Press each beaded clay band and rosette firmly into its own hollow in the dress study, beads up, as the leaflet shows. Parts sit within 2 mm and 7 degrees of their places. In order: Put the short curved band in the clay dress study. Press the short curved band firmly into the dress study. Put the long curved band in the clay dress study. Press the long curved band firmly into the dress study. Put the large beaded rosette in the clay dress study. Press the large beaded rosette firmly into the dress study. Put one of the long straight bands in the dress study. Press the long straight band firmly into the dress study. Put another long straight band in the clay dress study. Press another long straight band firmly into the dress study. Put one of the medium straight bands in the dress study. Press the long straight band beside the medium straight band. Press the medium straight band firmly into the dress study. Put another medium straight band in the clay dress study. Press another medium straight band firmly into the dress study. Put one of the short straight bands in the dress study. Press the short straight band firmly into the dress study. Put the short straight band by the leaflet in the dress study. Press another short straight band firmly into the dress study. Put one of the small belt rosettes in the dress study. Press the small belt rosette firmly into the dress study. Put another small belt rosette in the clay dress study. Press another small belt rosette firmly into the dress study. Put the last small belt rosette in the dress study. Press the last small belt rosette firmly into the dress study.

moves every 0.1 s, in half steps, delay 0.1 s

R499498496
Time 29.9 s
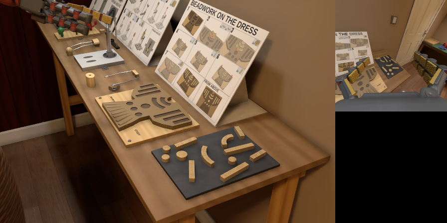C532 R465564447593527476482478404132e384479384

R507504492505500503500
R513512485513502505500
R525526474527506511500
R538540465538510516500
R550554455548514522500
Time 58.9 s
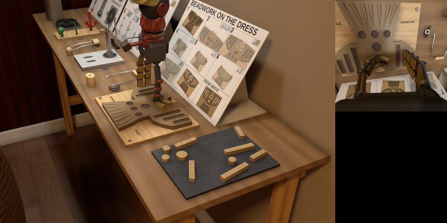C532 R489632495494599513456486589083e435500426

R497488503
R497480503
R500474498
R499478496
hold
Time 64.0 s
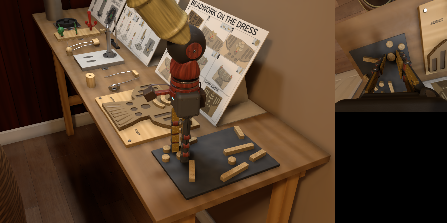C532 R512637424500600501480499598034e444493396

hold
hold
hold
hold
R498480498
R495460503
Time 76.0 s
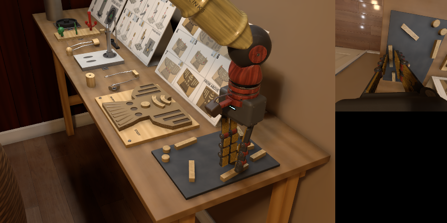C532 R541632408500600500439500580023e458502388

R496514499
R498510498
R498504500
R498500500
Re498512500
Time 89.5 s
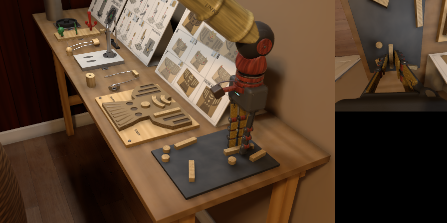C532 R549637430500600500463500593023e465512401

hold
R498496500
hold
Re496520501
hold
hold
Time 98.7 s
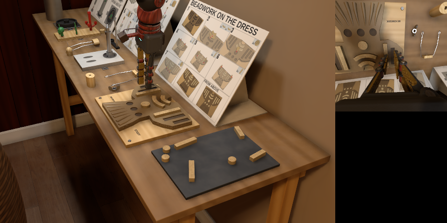C532 R486629505493599514455485588018e433501430

R513482466500498498500
R523484438498498498500
R534488413495496497500
R539492397495496497500
R542496393493494495500
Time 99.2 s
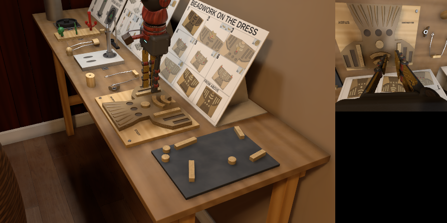C532 R491626493494599512454487588023e434497424

R542498391491494496500
R542496393491494496500
R542498393491494496500
R542498391491494496500
R540498393493494495500
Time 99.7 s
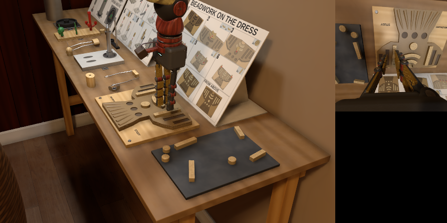C532 R503626463498600505448494585023e437492412

R539498397493494497500
R536502408493496497500
R530508422493496497500
R521516444
R512522463
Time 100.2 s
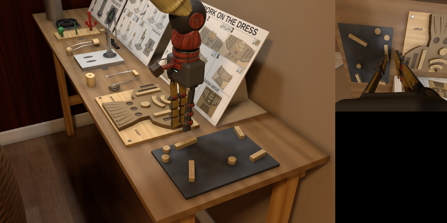C532 R513627439499600501445499583023e441491403

R506522482
R501516494
hold
hold
hold
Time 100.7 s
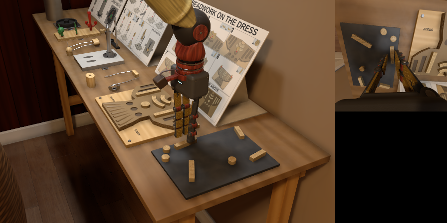C532 R515632436500600500445500583023e444494401

hold
hold
R497498503
Re487522499
R496496501
hold
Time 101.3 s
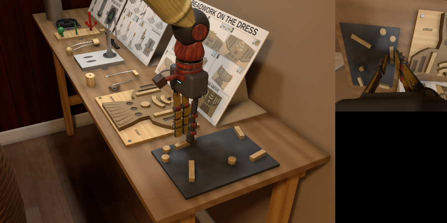C532 R515632437500600500445500583023e443494401

hold
hold
hold
hold
R498506502
R499516504
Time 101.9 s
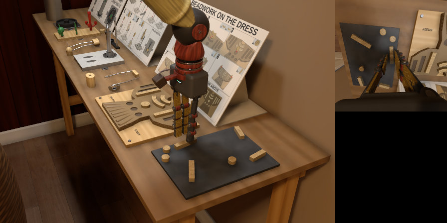C532 R515632437500600500445500583023e443495401

R498520502
R498516500
R498510498
R498506498
R498502500
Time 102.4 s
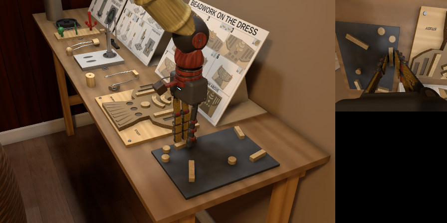C532 R515637437500600500445500583023e445497402

hold
R498496500
R498494500500500500477
R498496498
hold
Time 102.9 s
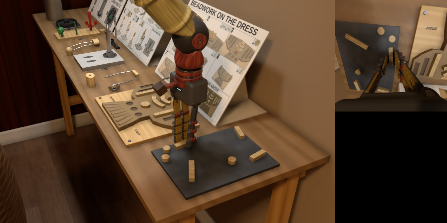C532 R515637437500600500445500583023e445498403

hold
Re494514499
hold
hold
hold
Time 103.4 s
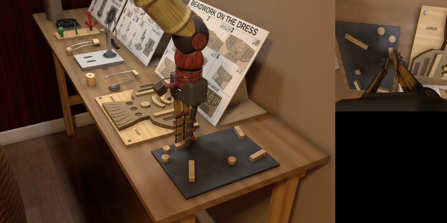C532 R515637437500600500445500583012e444499402

hold
R498496500
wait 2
R498478498
R497458503
R493440524500504498500
R484438550500508500500
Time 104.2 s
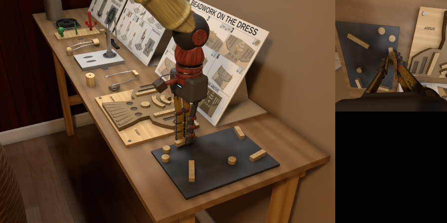C532 R515635437500600500445500583012e443496402

R480452578500512500500
R477476595500512500500
R477496591498510500500
R480502578500510500500
R484508557
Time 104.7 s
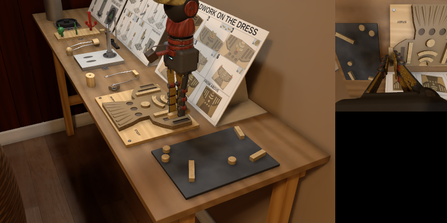C532 R510625457500600499452501588012e439494410

R488512537502504502500
R494514518
R497514505
Re500518500
R500500498502500498500
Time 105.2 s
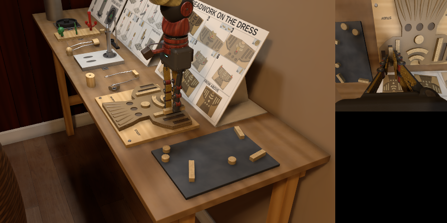C532 R507628466500600499456501590012e440497415

hold
hold
hold
hold
R500496498
hold
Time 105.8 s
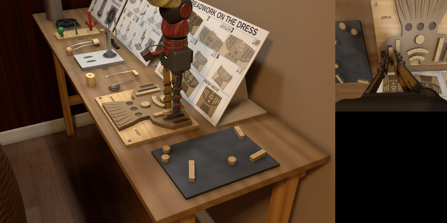C532 R507629466501600500456500590012e439498415

R499496496
hold
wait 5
R498504498
R497510497
R497514495
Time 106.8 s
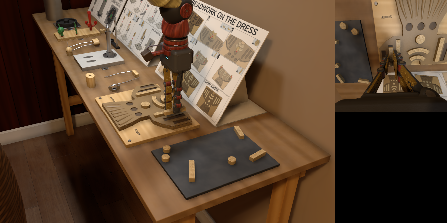C532 R508630466501600500456500590012e439498415

R499510496
R498510498
R498506498
R498504498
R498500498
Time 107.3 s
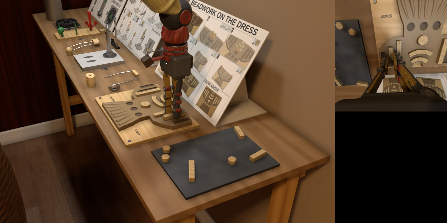C532 R508633466500600500456500590012e440500415

R498500498
hold
hold
R500496498
R500496498500502500510
R500496498500502500504
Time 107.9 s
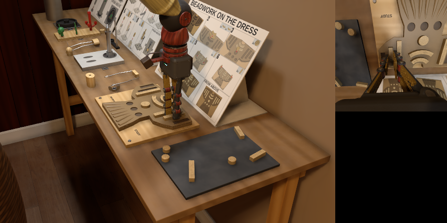C532 R507634465501600500456500590012e441500416

R498496498500500500500
hold
R498494498
R498486498
R498478500
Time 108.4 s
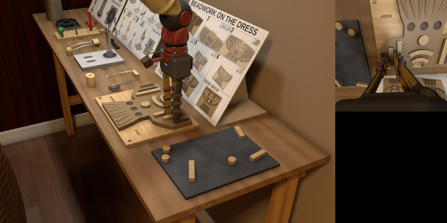C532 R507634465500600500456501590016e441500416

R497480503502500502500
R491486508505500503500
R487490515509500504500
R482490522513500505500
R476494523514500507500
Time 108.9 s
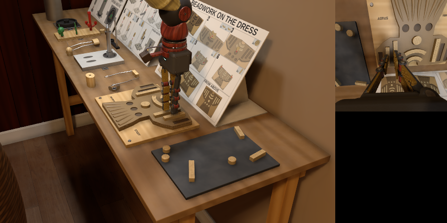C532 R506630468498600504456495590016e439498415

R476496523514500507500
R481500518511500506500
R490502510509500504500
R495506503
R498508500
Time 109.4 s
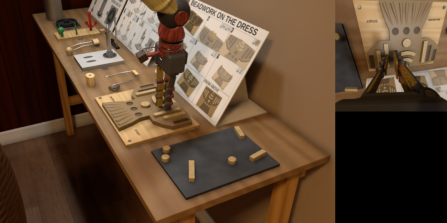C532 R501631473493599514456485589016e439498414

R498508498
R497506497
R497508497
hold
R496510499
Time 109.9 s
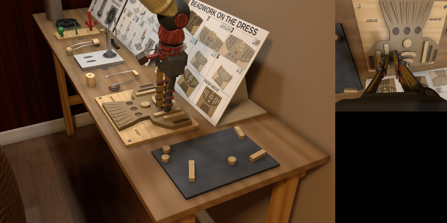C532 R501632473494599514456485589016e440498414

hold
hold
R496504501
R496498501
R498492500
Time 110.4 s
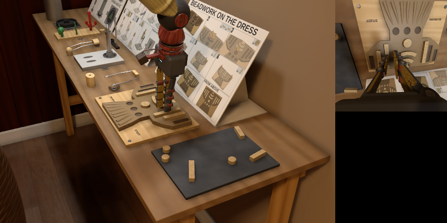C532 R501632473493599514456485589016e440499414

R500488498
R504486491
R511488483
R518492480
R522496479
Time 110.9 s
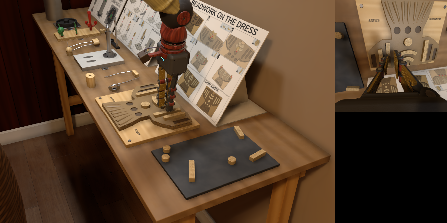C532 R503630471493599514456484589016e440497413

R517502482
R508504488
R501504494
R499506496
R498506498
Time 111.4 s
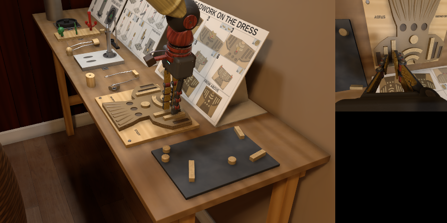C532 R506631468493599514456484589016e442498412

R500506498
R498508498
R498508498e505522503
R498508498
hold
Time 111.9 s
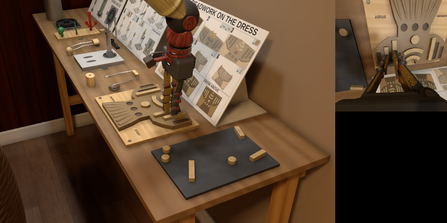C532 R506632468493599514456485589016e442499412

hold
hold
R496498501
R497488503
R498480502
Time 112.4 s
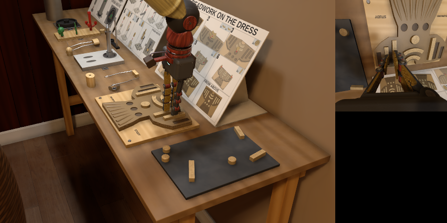C532 R506632468493599514456485589016e442500412

R498476500
R497482497
hold
hold
hold
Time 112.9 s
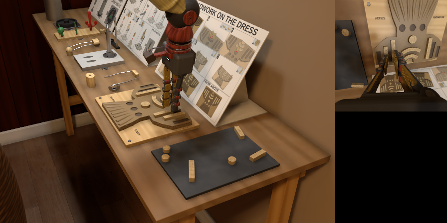C532 R506629468493599514456484589016e441497411

R501490485500502500540
R503482467498506500540
R507482437496512499540
R510488414494516499540
R512494395492522500540
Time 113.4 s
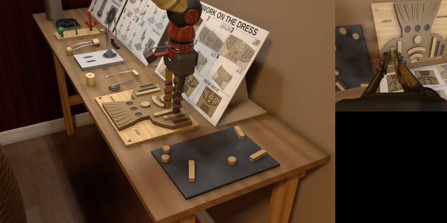C532 R508626459494599512462486591017e440495408

R515496390490528500540
R515498388487530499540
R515498390487530499540
R514498393489530496533
R513500397489528496500
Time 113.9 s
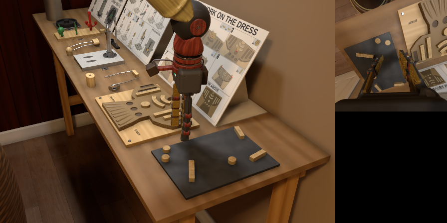C532 R512626431497600506486494599056e440490397

R511502408491522498500
R510508422494516499500
R506516443496510499500
R502522463496508499500
R499520484
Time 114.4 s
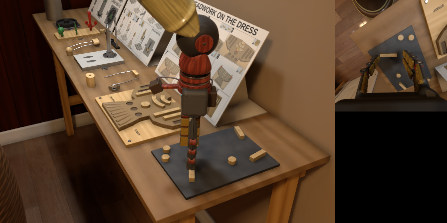C532 R516629411499600501502499600076e441490389

R497514495
R498506500
Re494514501
R498496500
hold
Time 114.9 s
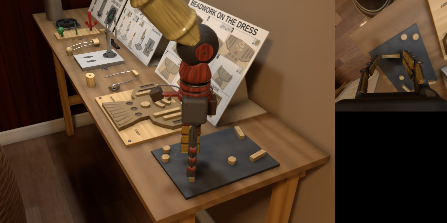C532 R516632410499600500503500600076e442492388

hold
hold
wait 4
R496496499
hold
R496496501
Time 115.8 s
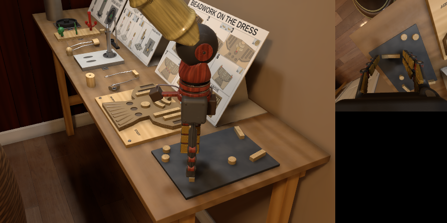C532 R516632410499600500503500600076e442492388

R496496501
hold
hold
R496504499
R496514499
R494518499
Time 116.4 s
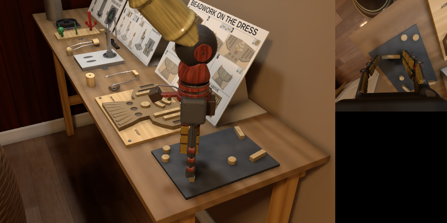C532 R515633410499600500503500600076e442492388

R496514501
R498510500
R498506500
hold
hold
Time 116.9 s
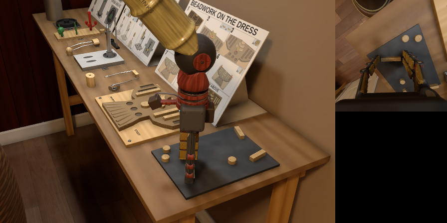C532 R515637410499600500503500600076e443495389

R498496500500500498460
R498496500500500498460
R498496498500500500460
hold
R498496500500500500460
R498496500500500500490
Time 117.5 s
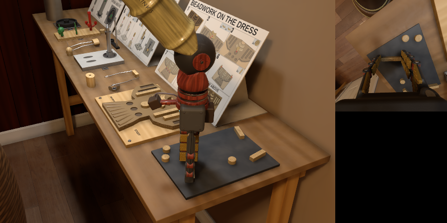C532 R515637410500600500503500600066e443494389

R496498501500500500490
R496498499500502500490
hold
R498498498500500500500
hold
hold
